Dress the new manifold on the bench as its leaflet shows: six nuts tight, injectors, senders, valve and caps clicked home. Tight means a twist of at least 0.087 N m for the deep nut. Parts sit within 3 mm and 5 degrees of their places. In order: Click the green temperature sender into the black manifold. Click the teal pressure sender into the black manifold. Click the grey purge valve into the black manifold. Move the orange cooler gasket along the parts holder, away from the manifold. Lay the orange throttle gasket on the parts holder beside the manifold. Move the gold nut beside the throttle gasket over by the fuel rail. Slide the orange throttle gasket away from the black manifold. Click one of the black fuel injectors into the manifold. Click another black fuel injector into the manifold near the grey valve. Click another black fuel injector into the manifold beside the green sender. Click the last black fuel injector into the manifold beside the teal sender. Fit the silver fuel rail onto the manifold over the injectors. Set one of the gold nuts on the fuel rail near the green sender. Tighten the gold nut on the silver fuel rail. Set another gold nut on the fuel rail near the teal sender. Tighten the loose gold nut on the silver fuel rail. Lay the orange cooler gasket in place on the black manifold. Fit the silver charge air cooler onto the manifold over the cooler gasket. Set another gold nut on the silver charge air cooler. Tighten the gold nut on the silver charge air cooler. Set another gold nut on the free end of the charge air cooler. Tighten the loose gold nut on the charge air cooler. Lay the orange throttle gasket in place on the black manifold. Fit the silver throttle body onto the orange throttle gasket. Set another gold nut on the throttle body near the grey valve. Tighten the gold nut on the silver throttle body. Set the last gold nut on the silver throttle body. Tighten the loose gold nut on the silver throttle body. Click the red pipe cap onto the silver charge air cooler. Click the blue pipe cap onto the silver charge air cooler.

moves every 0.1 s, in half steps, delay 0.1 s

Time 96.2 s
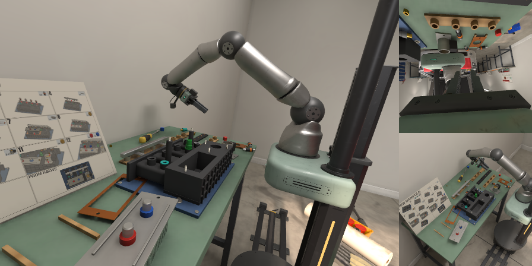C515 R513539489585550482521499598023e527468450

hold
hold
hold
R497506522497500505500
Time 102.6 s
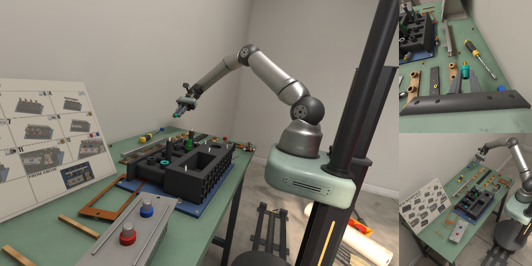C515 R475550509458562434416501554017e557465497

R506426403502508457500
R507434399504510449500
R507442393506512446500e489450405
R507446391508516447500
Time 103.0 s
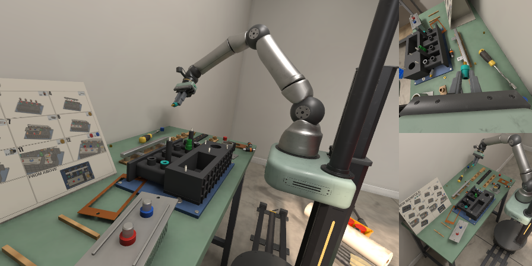C515 R476533488474573437423524559017e558450479

R508452385512518447500
R510460385514518448500
R507466382518518449500
R507472381520520451500
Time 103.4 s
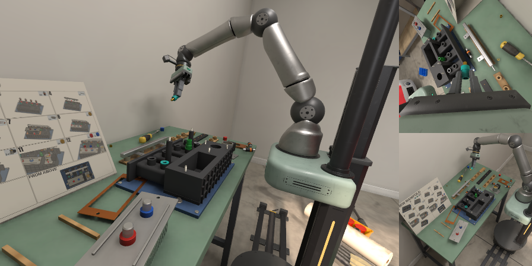C515 R478522463498584446446545571017e556442460

R508478379522520452500
R508484379524520452500
R508494379527522455500
R508500379530522458500
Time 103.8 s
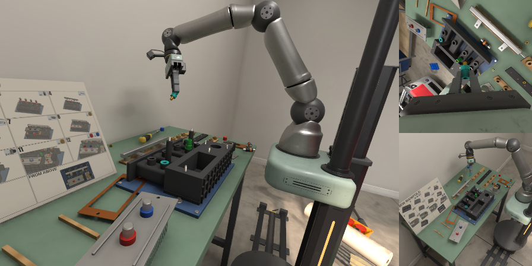C515 R480517437524588459474546585017e552442446

R508510379532520458500
R507520381534520461500
R506532384537520464500
R506542388536518467500
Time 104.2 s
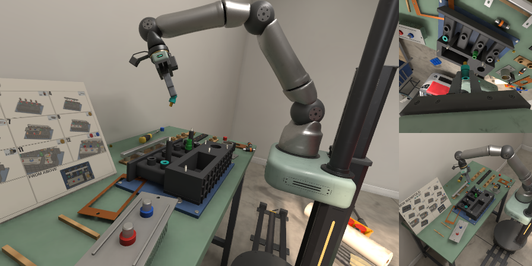C515 R482519410546585476500527596017e543449431

R504558394528514476500
R504572404520510484500e465566432
R502588420510506492500e472560444
R500600438
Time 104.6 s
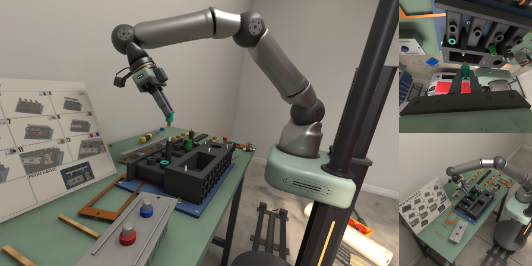C515 R483531387560579489514503599017e532463415

R500584465
R501560486
R501532496
hold
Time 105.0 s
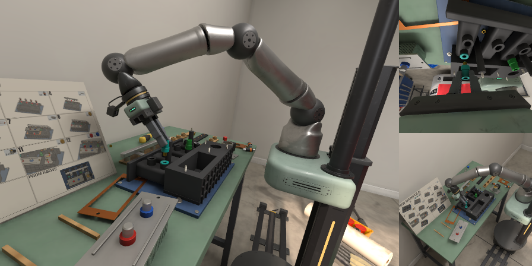C515 R483549378561579490515502599017e528472409

hold
hold
hold
R500508500
R500516498
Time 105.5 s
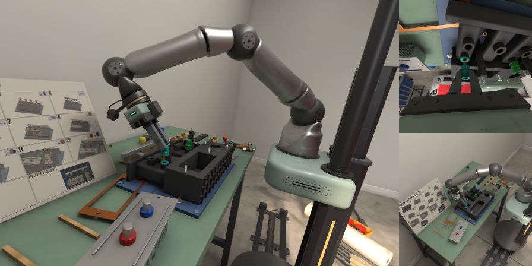C515 R483551378561579489515502599017e528472409

R500520498
R502520500
R502522500
R502522499
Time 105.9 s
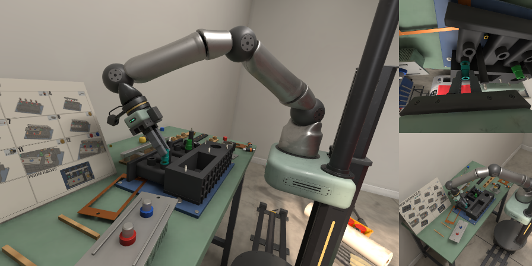C515 R483555378561579489515502599017e527474409

R504520499
R506524499
R506526499
R506522499
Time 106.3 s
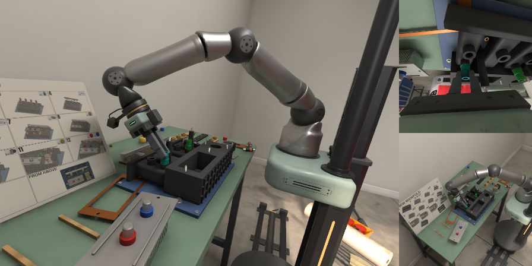C515 R483556378561579489515502599017e527475409

R502510499
R500498500
R498496500
hold
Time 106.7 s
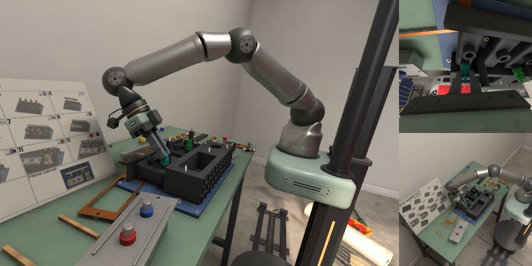C515 R483556378561579490515502599017e527475409

hold
R498496500500500500510
R498496500500500500507
hold
hold
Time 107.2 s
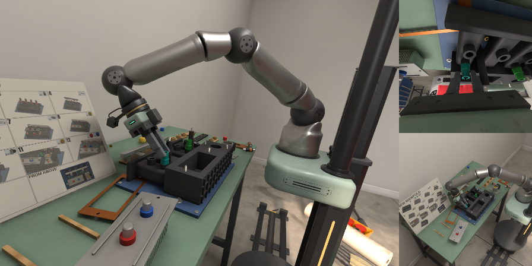C515 R483556378561579490515502599024e527475409

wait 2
R500476500
R500450502
R495420511
R492402525500500502500
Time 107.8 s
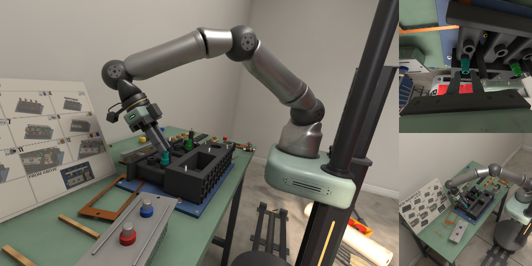C515 R483550378561579490515502599024e528473409

R501400549495498505500
R513414575488494509500
R519438593475490521500
R523458604466486533500
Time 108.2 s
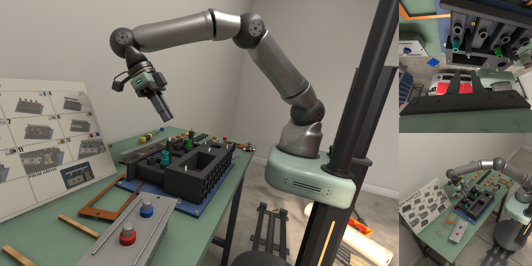C515 R483530388558581487513507599024e534460417

R525480611464482541500
R527496611465480543500
R527512611467480544500e577444557
R532522610472482543500
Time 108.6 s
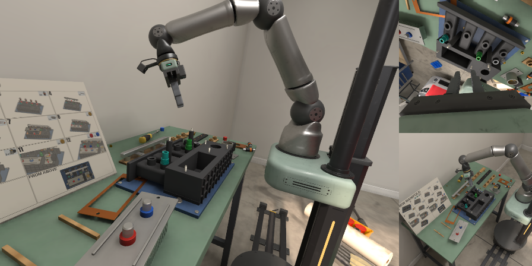C515 R489525412536588470494534594024e552441434

R535534605475482544500
R538544601477480546500
R542556592481480547500
R546566583483482547500
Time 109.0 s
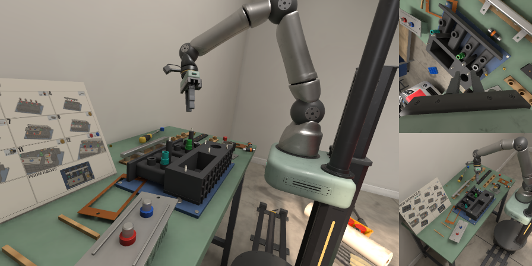C515 R496532435511589455468546583024e566434445

R550578565485484546500
R552588549488486540500
R552598522496492528500
R549600499499496512500
